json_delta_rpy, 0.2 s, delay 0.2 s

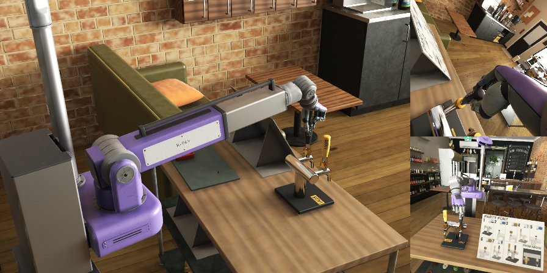R 830 4 1057, -1 0 -100, 92 38 -1, 19, tips 14 30 121, 24 64 123, 6 64 122, -8 30 74, -17 31 65. Base. Camera -367 -1189 1886, 46 76 -46, 84 -54 -4

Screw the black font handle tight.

{"arm": {"position": {"x": -0.3, "y": 0.2, "z": -1.0}, "rotation": {"roll": -0.1, "pitch": 0.2, "yaw": -23.6}, "grip": 0.04, "ring": {"ring_x": 0.1, "ring_y": -0.7, "ring_z": -2.3}, "little": {"little_x": -0.9, "little_y": 0.8, "little_z": -2.6}}}
